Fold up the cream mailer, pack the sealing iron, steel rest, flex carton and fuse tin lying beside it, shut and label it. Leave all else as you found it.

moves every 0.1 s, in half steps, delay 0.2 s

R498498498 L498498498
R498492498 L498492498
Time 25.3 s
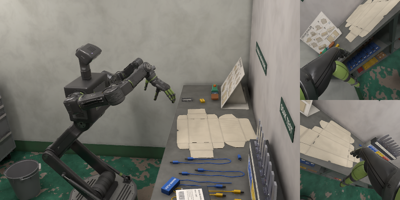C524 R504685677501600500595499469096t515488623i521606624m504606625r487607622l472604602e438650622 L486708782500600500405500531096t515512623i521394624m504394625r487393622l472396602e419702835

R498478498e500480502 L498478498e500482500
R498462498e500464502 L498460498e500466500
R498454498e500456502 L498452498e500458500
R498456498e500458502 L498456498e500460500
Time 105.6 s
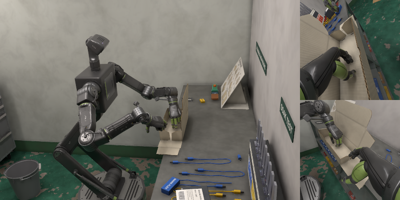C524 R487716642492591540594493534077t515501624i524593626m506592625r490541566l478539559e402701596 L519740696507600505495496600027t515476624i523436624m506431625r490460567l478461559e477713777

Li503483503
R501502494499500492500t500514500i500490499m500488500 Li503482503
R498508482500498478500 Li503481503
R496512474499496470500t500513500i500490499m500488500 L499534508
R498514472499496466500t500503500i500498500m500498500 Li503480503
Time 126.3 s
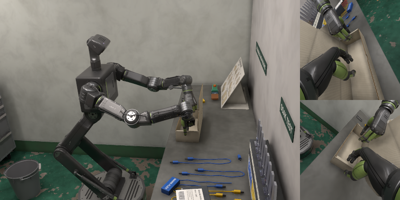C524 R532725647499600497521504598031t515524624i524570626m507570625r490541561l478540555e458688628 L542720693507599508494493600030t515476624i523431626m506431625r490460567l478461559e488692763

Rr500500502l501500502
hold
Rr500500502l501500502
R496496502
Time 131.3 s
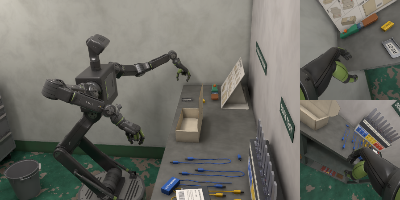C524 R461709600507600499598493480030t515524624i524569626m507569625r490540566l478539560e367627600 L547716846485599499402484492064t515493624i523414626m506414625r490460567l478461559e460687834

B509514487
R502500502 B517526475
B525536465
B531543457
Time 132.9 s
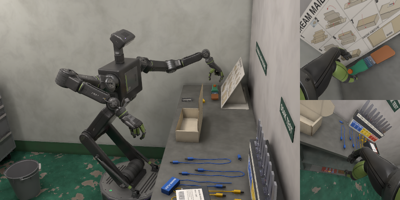C524 R463709615506600497589493455030t515524624i524569626m507569625r490540566l478539560e373627639 L610715830485599503403485518064t515493624i523414626m506414625r490460567l478461559e524687842

hold
hold
hold
L496496501
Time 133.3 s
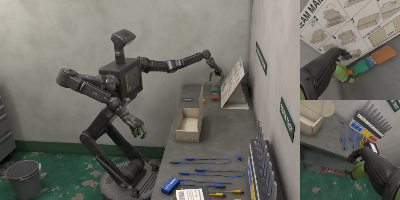C524 R464709615506600497589493455030t515524624i524569626m507569625r490540566l478539560e373627639 L612716830485599503403484518064t515493624i523414626m506414625r490460567l478461559e524687841

hold
L497498503
L497502503
L499518503
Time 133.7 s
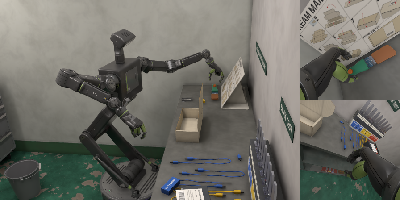C524 R464709615506600497589493455030t515524624i524569626m507569625r490540566l478539560e373627639 L611716830485599503403485518064t515493624i523414626m506414625r490460567l478461559e524687841

L498534501
L498528501
hold
L499498498
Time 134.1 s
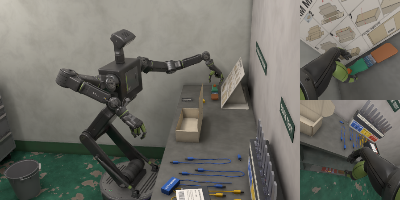C524 R464709615506600497589493455030t515524624i524569626m507569625r490540566l478539560e373627639 L611721831485599503403484518064t515493624i523414626m506414625r490460567l478461559e523688842

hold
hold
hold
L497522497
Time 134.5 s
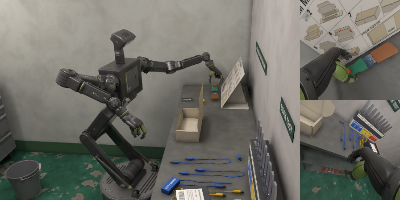C524 R464709615506600497589493455030t515524624i524569626m507569625r490540566l478539560e373627639 L611722831485599503403484518064t515493624i523414626m506414625r490460567l478461559e523689842

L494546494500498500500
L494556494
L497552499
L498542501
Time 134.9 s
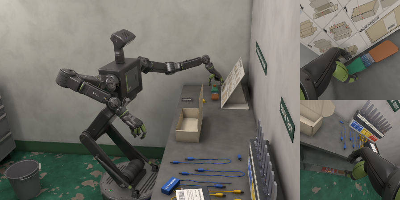C524 R464709615506600497589493455030t515524624i524569626m507569625r490540566l478539560e373627639 L610728830485599503403484517064t515493624i523414626m506414625r490460567l478461559e521691842

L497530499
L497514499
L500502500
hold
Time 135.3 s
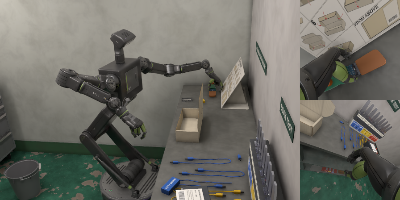C524 R464709615506600497589493455030t515524624i524569626m507569625r490540566l478539560e373627639 L610737830485599503403484517064t514493624i523414626m506414625r490460567l478461559e520694842

hold
L500462500
L499424504t502499501
L499424528t501499500
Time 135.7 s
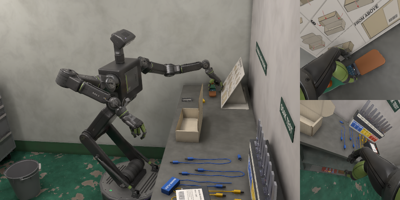C524 R464709615506600497589493455030t515524624i524569626m507569625r490540566l478539560e373627639 L610736830484599503403484517064t514493624i523414626m506414625r490460567l478461559e520695842

L498448552500498500500
L497474573500496500500
L498494582500496500500
L500500553t499501500
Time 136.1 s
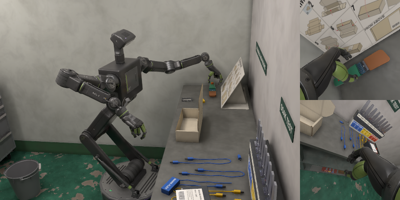C524 R464709615506600497589493455030t515524624i524569626m507569625r490540566l478539560e373627639 L610723838485599503402484516063t516492624i523414626m506414625r490460567l478461559e521689844

L500498517
hold
hold
hold
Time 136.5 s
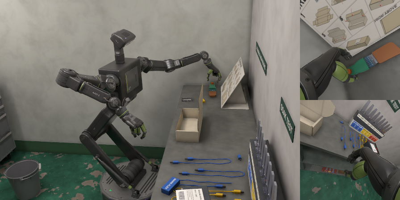C524 R464709616506600497589493455030t515524624i524569626m507569625r490540566l478539560e373627639 L610723847484599502402484515063t515493624i523414626m506414625r490460567l478461559e521686845

L491518493
L484540485
L487552488
L493550492
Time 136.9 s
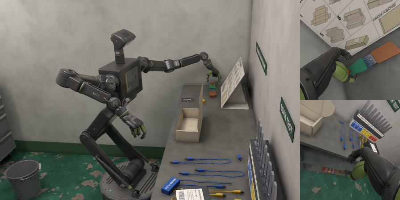C524 R464709615506600497589493455030t515524624i524569626m507569625r490540566l478539560e373627639 L609724846485599502402484514064t515493624i523414626m506414625r490460567l478461559e520687846

L497540497
L497528499
L499514498
hold
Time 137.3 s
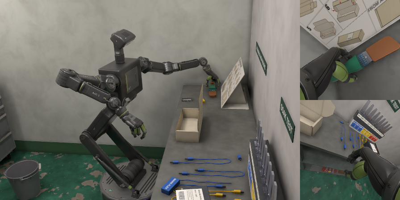C524 R464709615506600497589493455030t515524624i524569626m507569625r490540566l478539560e373627639 L608736845485599502402484514064t515493624i523414626m506414625r490460567l478461559e517692847

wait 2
Lt500495500i500504500m500505500
L498498501
Lt500495500m500505500
Lt500495500i500499500m500505500
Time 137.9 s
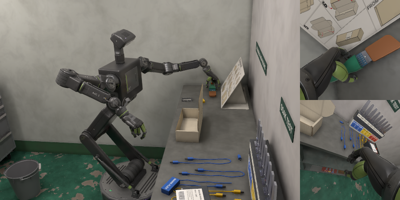C524 R464709615506600497589493455030t515524624i524569626m507569625r490540566l478539560e373627639 L608737845485599502402484514062t515492624i523415626m506415625r490460567l478461559e517692846

Lt500496500m500505500
Lt500496500m500500499
Lt500496500m500499500
Lt500496500
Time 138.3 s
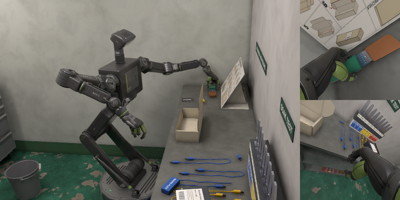C524 R464709615506600497589493455030t515524624i524569626m507569625r490540566l478539560e373627639 L608737845485599502402484514052t515486624i523416626m506420626r490460567l478461559e517692846

Lt500501500i500499500
Lt501491499i500504500m500506499r500500498
Lt502480496i499510499m500511497r500500497l501499498
Lt502472493i499515498m500515496
Li499512498r500500497l501499497
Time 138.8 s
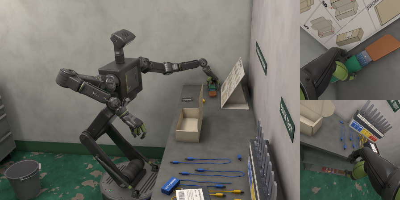C524 R464709615506600497589493455030t515524624i524569626m507569625r490540566l478539560e373627639 L607737845485599502402484514050t515483624i523416626m506420625r490460566l478461559e517692846

Lt502472492i499514498m499515496r500500497
Ll501500498
Lr500500497l500500498
Ll500500498
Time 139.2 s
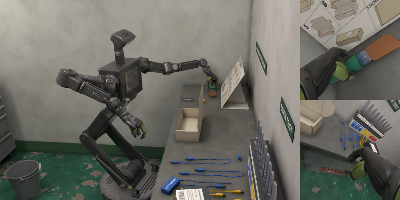C524 R464709615506600497589493455030t515524624i524569626m507569625r490540566l478539560e373627639 L607737845485599502402484514045t515481624i523419625m506422625r490460562l479460556e517692846

hold
Lr500499497l500499498
L501496497
hold
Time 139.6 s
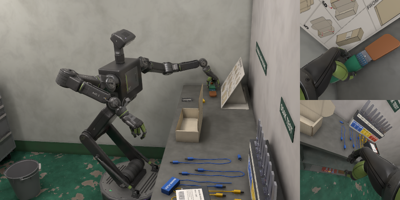C524 R464709615506600497589493455030t515524624i524569626m507569625r490540566l478539560e373627639 L607737845485599502402485514045t515480624i523419625m506422625r490460560l479460554e517692846

Lr500499498l500499498
hold
hold
L498484501500502500500t501472492r500498499
L498470501
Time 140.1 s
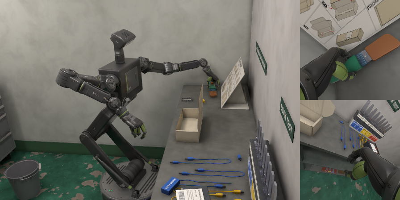C524 R464709615506600497589493455030t515524624i524569626m507569625r490540566l478539560e373627639 L608737844485599502402484514045t515480624i523419625m506422625r490459556l478458551e517692846

L500446500
L499426498
L499418498
L497426499
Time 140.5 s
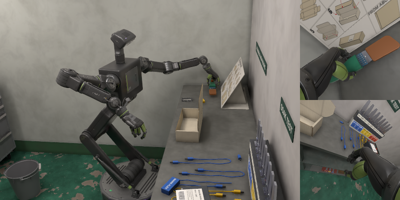C524 R464709616506600497589493455030t515524624i524569626m507569625r490540566l478539560e373627639 L608732845484599502402484515045t515480624i523419625m506422625r490457555l478458551e517690847

L497454497
hold
hold
hold
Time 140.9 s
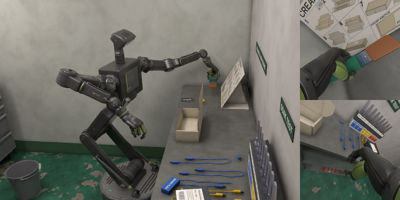C524 R464709615506600497589493455030t515524624i524569626m507569625r490540566l478539560e373627639 L608719845485599503402484515045t515480624i523419625m506422625r490457555l478458551e519686847

L478474476
L457458452
L440466435e457488541
L432486423
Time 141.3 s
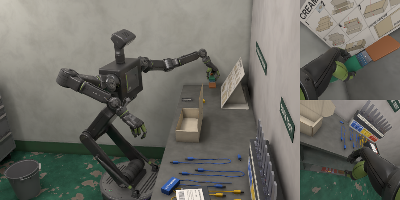C524 R464709616506600497589493455030t515524624i524569626m507569625r490540566l478539560e373627639 L606717843485599502402484515045t514480624i523419625m505421625r490457555l478458551e518685849

L431496416498502501500
L434496418
L436496417
L437496414
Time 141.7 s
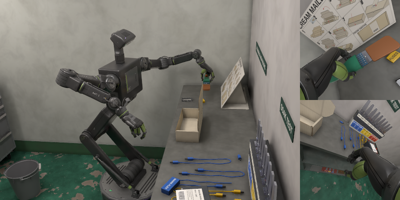C524 R464709615506600497589493455030t515524624i524569626m507569625r490540566l478539560e373627639 L591714824485599503402485516045t514480624i523419625m505421625r490457555l478458551e509684857

L441496413499502503500
L443496412
L444496412
L446496411
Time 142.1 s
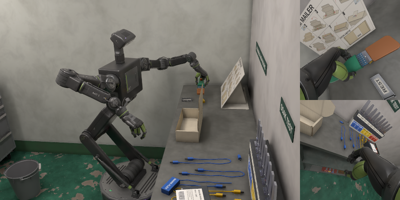C524 R464709615506600497589493455030t515524624i524569626m507569625r490540566l478539560e373627639 L578714806485599503403484517045t514480624i523419625m505422625r490457555l478458551e507685858

L448494410500502500500
L450496410
L454496408
L455496406498502501500e548522438
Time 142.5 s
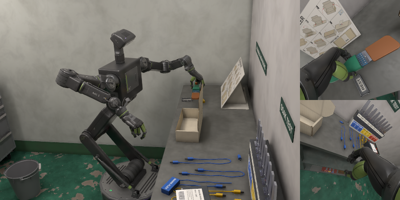C524 R464709615506600497589493455030t515524624i524569626m507569625r490540566l478539560e373627639 L566714786485599503403484517045t514480624i523419625m505422625r490457555l478458551e512690851

L457496405e551500441
L460496406e553488436
L463494405498502501500e553484430
L465496404e551478424
